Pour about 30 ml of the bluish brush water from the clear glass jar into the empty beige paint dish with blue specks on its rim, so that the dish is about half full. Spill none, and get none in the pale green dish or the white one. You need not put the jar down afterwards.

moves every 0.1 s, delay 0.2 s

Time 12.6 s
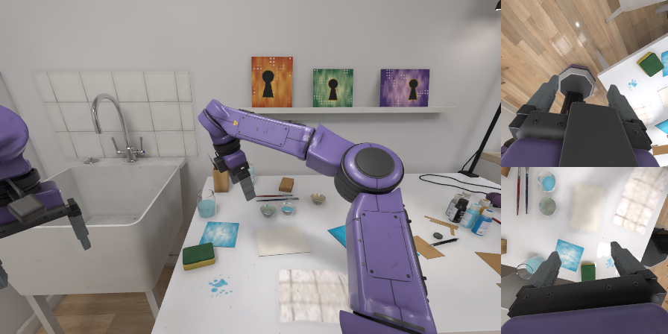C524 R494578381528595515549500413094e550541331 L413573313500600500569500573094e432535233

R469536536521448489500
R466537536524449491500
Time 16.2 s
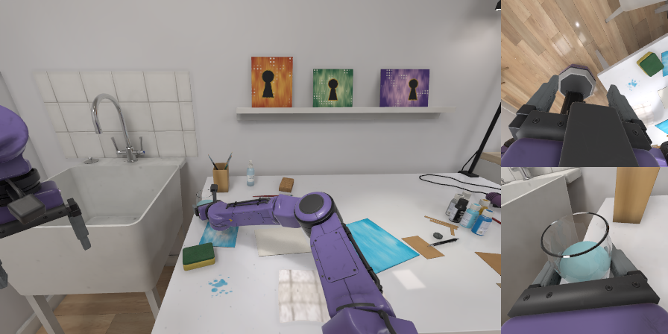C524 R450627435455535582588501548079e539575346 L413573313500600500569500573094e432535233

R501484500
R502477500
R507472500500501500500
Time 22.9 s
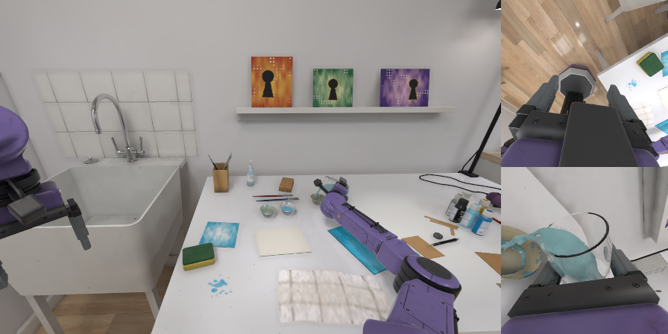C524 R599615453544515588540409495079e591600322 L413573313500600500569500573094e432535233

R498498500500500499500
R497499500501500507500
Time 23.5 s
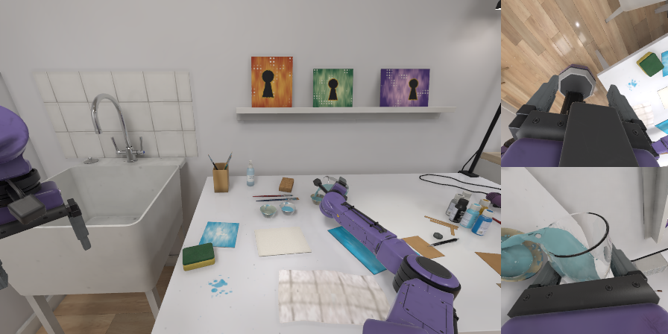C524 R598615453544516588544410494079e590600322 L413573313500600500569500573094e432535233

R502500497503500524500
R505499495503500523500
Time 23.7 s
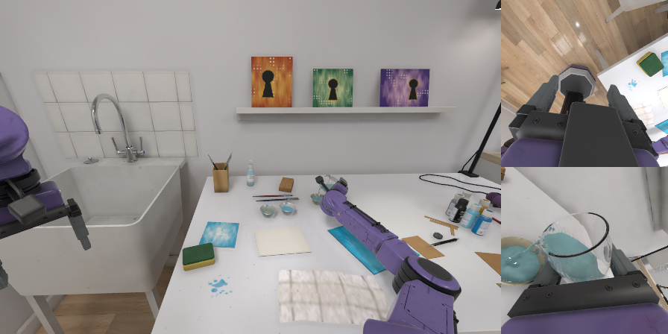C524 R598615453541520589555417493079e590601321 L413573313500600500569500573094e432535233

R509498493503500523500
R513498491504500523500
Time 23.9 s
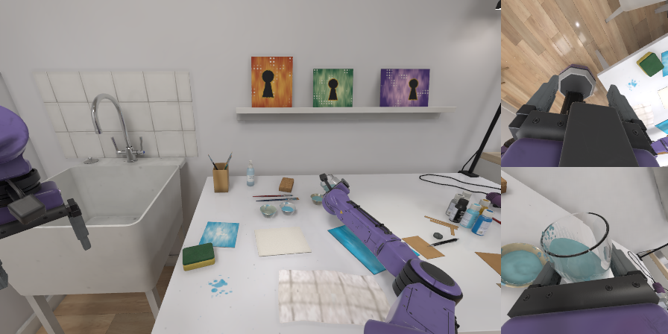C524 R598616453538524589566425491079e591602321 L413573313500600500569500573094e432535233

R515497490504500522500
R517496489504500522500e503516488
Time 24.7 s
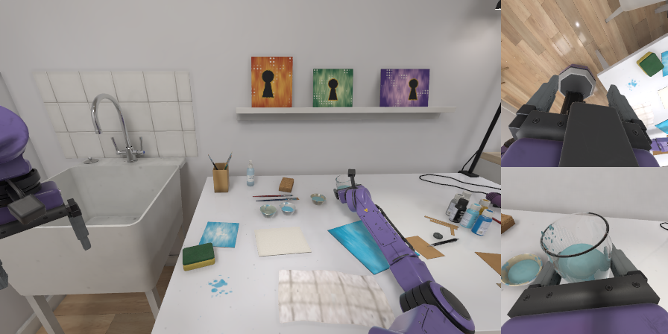C524 R607615447523533591594468488079e593611314 L413573313500600500569500573094e432535233

R507497495502500518500
R503498497502500514500
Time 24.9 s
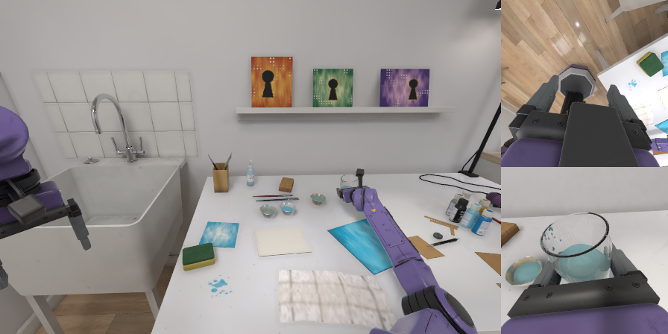C524 R609615445519535592597480487079e593612312 L413573313500600500569500573094e432535233

R501498498502500511500
hold
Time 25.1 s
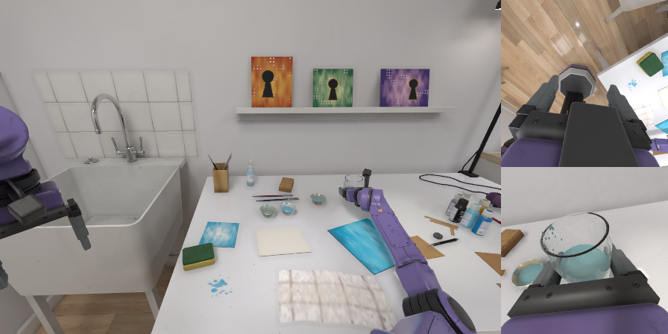C524 R611614444515535592599491487079e593613312 L413573313500600500569500573094e432535233

hold
R500499499500500501500
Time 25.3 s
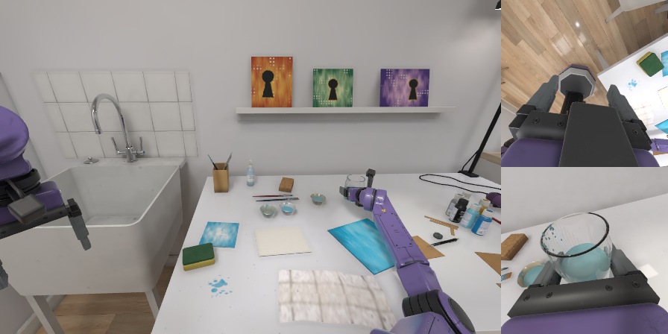C524 R611614444513535593599498487079e593613312 L413573313500600500569500573094e432535233

hold
hold
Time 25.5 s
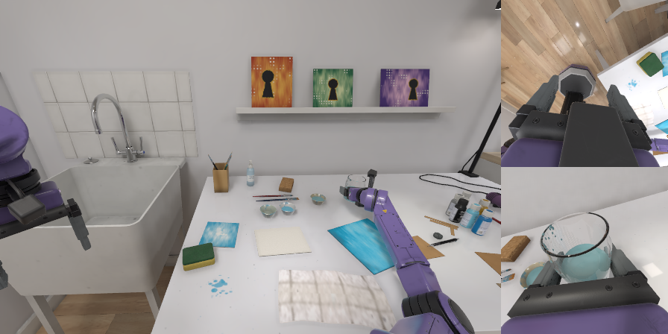C524 R611614444512535593599500487079e593613312 L413573313500600500569500573094e432535233

hold
hold
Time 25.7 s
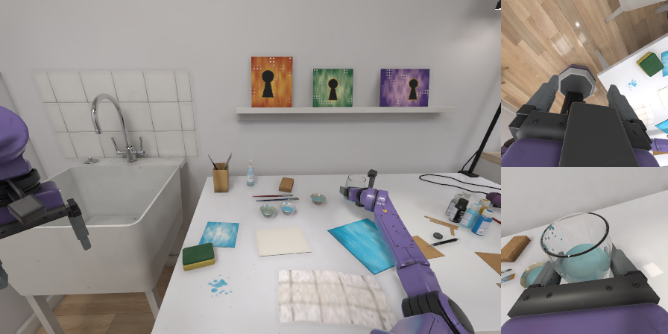C524 R611614444512535593599501487079e593613312 L413573313500600500569500573094e432535233

hold
hold
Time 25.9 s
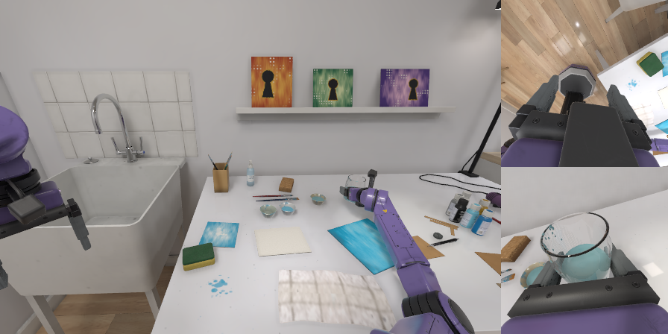C524 R611614444512535593599501487079e593613312 L413573313500600500569500573094e432535233

hold
hold
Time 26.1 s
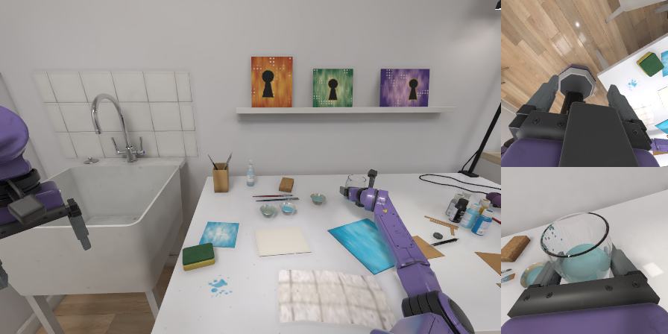C524 R611614444512535593599501487079e593613312 L413573313500600500569500573094e432535233

hold
hold
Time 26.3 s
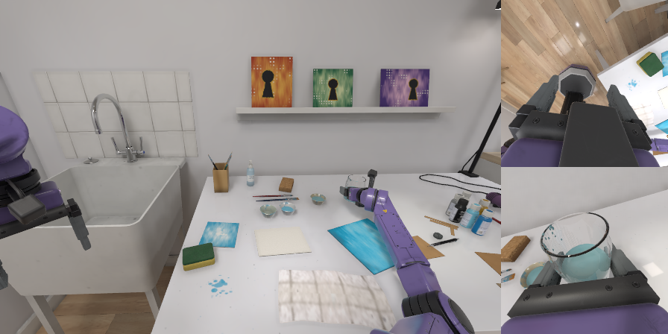C524 R611614444512535593599501487079e593613312 L413573313500600500569500573094e432535233

hold
hold
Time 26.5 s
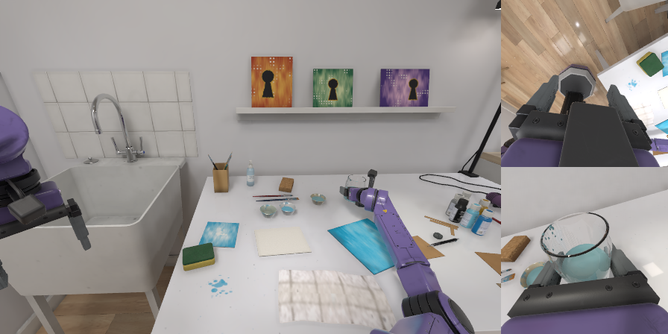C524 R611614444512535593599501487079e593613312 L413573313500600500569500573094e432535233

hold
hold
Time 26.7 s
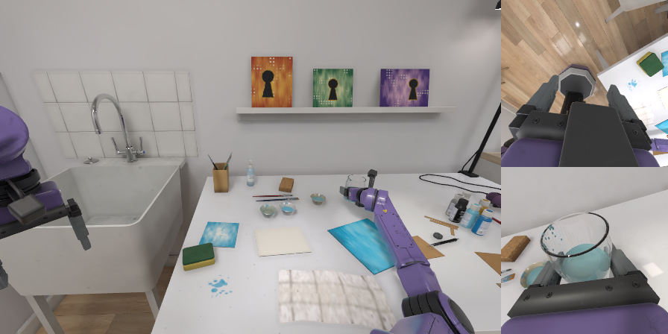C524 R611614444512535593599501487079e593613312 L413573313500600500569500573094e432535233

hold
hold
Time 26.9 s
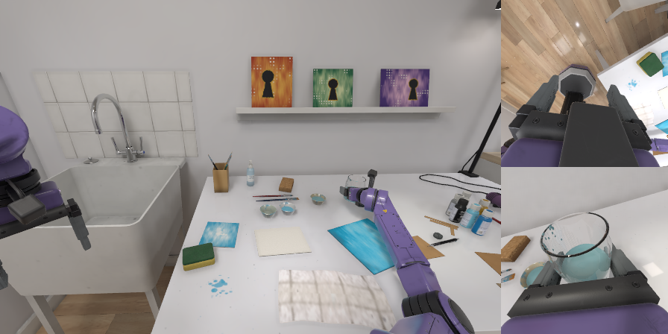C524 R611614444512535593599501487079e593613312 L413573313500600500569500573094e432535233

done
